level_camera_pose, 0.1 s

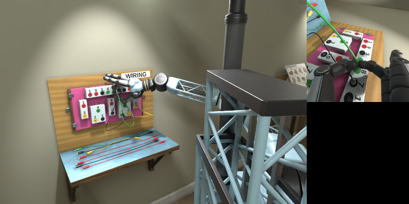R -229 286 1128, -98 21 3, -21 -97 -14, 0, tips 0 -13 155, 30 103 173, 0 9 158, -30 98 176. Base. Camera 1342, 0 29 96, 100 1 0
R443571532402521503479403486000t500500500i500500500m500500500r500500500 B500500500

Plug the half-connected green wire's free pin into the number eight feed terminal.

R442571533402521503479403486000t500511495i500507495m500480488r500502499
